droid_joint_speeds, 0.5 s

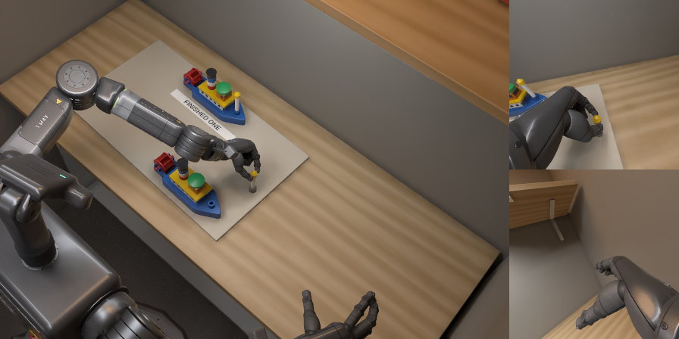R joints 17 51 67 134 66 -91 70, 328 -473 404, 86 38 -33, 49 -80 34, 96, tips 15 -12 123, 21 106 124, 4 106 125, -13 107 122, -28 104 102. L joints 102 19 -108 94 52 -48 113, 568 -62 99, 6 -50 -87, -99 -12 0, 6, tips 15 -31 125, 15 -62 126, 6 -44 74, -10 -41 66, -21 -40 59. Torso joints 249. Base. Camera -60 -574 1405, 41 33 -85, 67 -74 3

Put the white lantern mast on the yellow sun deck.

[0.00, 0.00, 0.00, 0.00, 0.00, 0.00, 0.00, 0.00, 0.000, 0.000, 0.000, 0.000, 0.000, 0.000, 0.000, 0.000, 0.000, 0.000, 0.000, 0.000, 0.000, 0.000, 0.000, 0.11, 0.06, 0.07, 0.13, 0.11, -0.10, -0.03, 1.00, 0.002, -0.024, -0.006, 0.005, 0.020, -0.008, 0.001, 0.000, -0.011, 0.000, -0.001, -0.010, 0.002, -0.002, -0.006, 0.000, 0.000, 0.000, 0.000]
